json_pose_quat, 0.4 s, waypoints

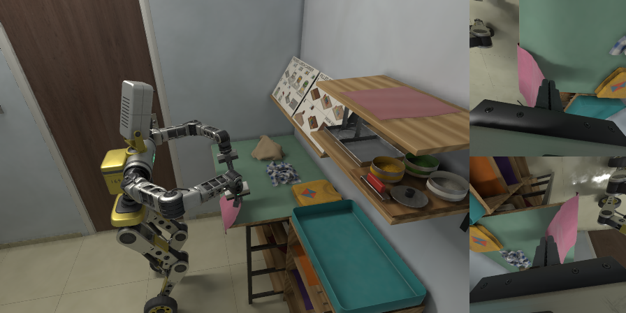R 506 -228 955, 17 34 -92, -98 0 -18, 2. L 506 16 955, 16 -28 -95, 99 0 17, 1. Base. Camera 359 -1208 1826, 12 84 -53, 99 -17 -5
{"right": {"position": [0.506, -0.228, 0.955], "rotation": [0.185, -0.705, 0.682, 0.061], "gripper": 0.002}, "left": {"position": [0.506, 0.016, 0.955], "rotation": [0.156, 0.706, 0.690, -0.040], "gripper": 0.001}, "base": [0.000, 0.000, 0.000]}

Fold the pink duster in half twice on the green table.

{"right": {"position": [0.551, -0.228, 0.931], "rotation": [0.182, -0.706, 0.682, 0.060], "gripper": 0.001}, "left": {"position": [0.551, 0.016, 0.931], "rotation": [0.157, 0.707, 0.688, -0.038]}}
